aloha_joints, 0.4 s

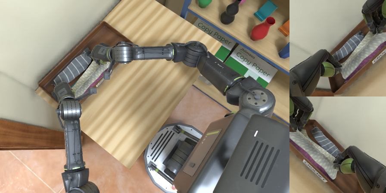R joints 62 23 -57 81 33 -68 39, 649 -97 74, 15 3 -99, 97 16 16, 0, tips 15 40 125, 22 53 126, 4 49 127, -13 47 122, -28 49 109. L joints 71 27 -71 77 45 -57 36, 660 98 73, 14 -3 -99, -95 27 -14, 0, tips 13 -40 125, 21 -50 125, 4 -49 126, -13 -47 122, -28 -49 109. Torso joints 381. Base. Camera 258 100 933, 14 -21 -97, -81 -59 1
[1.238, 0.467, -1.234, 1.340, 0.793, -1.003, 0.635, 0.00, 0.013, -0.040, 0.125, 0.021, -0.050, 0.125, 0.004, -0.049, 0.126, -0.013, -0.047, 0.122, -0.028, -0.049, 0.109, 1.077, 0.408, -0.993, 1.421, 0.568, -1.178, 0.679, 0.00, 0.015, 0.040, 0.125, 0.022, 0.053, 0.126, 0.004, 0.049, 0.127, -0.013, 0.047, 0.122, -0.028, 0.049, 0.109, 0.381, 0.000, 0.000, 0.000]

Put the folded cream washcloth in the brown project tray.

[1.233, 0.472, -1.235, 1.351, 0.795, -1.009, 0.636, 0.00, 0.015, -0.045, 0.122, 0.021, -0.052, 0.125, 0.004, -0.052, 0.125, -0.013, -0.054, 0.122, -0.028, -0.054, 0.109, 1.074, 0.411, -0.993, 1.433, 0.573, -1.196, 0.681, 0.00, 0.015, 0.045, 0.122, 0.021, 0.051, 0.124, 0.004, 0.052, 0.125, -0.013, 0.053, 0.122, -0.029, 0.054, 0.109, 0.381, 0.000, 0.000, 0.000]
